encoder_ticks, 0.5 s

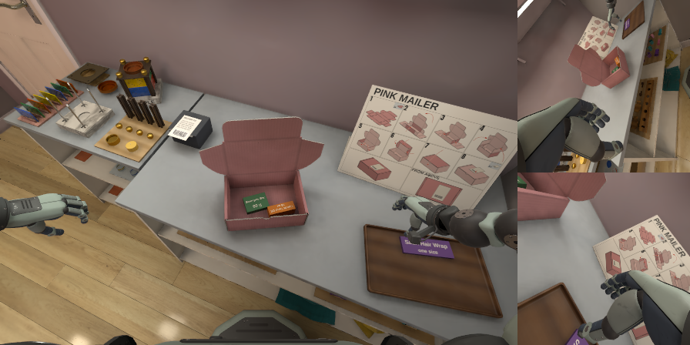R joints 143 48 -25 123 -14 21 -58, 401 -388 103, 0 0 -100, 100 2 0, 64, tips 13 1 104, 17 77 106, 3 77 105, -11 78 103. L joints 166 34 -55 122 -36 -29 -98, 336 403 224, 9 4 -100, -62 79 -2, 35, tips 13 -16 105, 18 -63 105, 4 -63 105, -11 -63 102. Torso joints 768. Base. Head 0 54. Camera 126 0 711, 58 0 -81, 0 -100 0
3677,2597,1766,3448,1891,2285,1389,64,13,1,104,17,77,106,3,77,105,-11,78,103,3933,2432,1425,3433,1641,1720,928,35,13,-16,105,18,-63,105,4,-63,105,-11,-63,102,768,0,0,2048,2048,2667

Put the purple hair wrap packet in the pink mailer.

3750,2663,1547,3381,1783,2224,1343,64,13,1,104,17,77,106,3,77,105,-11,77,102,3932,2432,1427,3432,1641,1721,929,34,13,-16,104,18,-63,105,4,-63,105,-10,-62,102,768,0,0,2048,2048,2667
